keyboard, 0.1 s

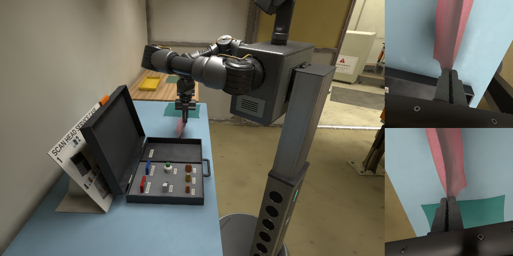R -25 584 1388, 0 100 0, -100 0 -2, 2. L -21 584 1172, 0 100 0, 100 0 2, 3. Base. Camera 697, 2 47 88, 100 -3 0

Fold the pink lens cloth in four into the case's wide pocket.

R> d13 f11 x1 L> d12 f11 z2
